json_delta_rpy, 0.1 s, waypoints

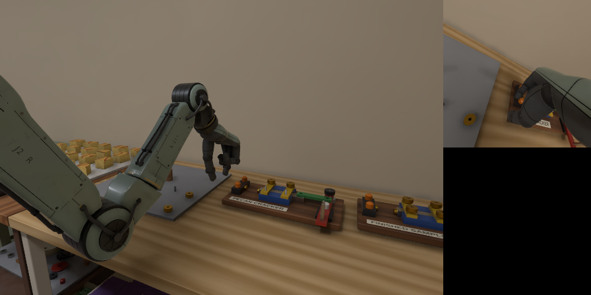R 661 -90 94, 1 0 -100, 96 -27 1, 20, tips 19 29 149, 20 84 150, 8 53 89, -13 49 80. Base. Camera -17 -432 362, 87 43 -24, 44 -90 0

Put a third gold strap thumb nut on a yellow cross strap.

{"arm": {"position": {"x": -22.2, "y": 46.8, "z": -3.1}, "rotation": {"roll": 0.4, "pitch": 0.7, "yaw": 0.0}, "thumb": {"thumb_x": -0.1, "thumb_y": -0.1, "thumb_z": 0.0}, "index": {"index_x": -0.4, "index_y": 0.2, "index_z": -0.1}, "middle": {"middle_x": -0.1, "middle_y": -0.9, "middle_z": -0.7}, "ring": {"ring_x": 0.0, "ring_y": 0.0, "ring_z": 0.1}}, "base": {"forward": -0.1, "left": 0.0, "turn_left": -0.1}}
